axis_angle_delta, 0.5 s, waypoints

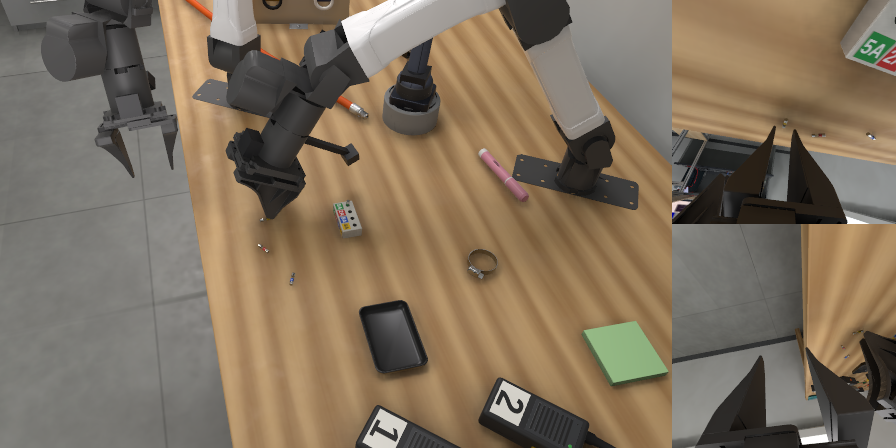R 348 -308 73, 37 32 -87, -61 79 3, 54. L 320 -131 25, 35 -39 -85, 76 65 2, 22. Camera 864 160 663, -64 -22 -74, -35 94 2

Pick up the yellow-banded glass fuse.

right rotation: -0.04 -0.29 -0.96 0.1
left position: -0.1 -0.1 -0.4; rotation: -0.90 0.28 -0.34 0.4
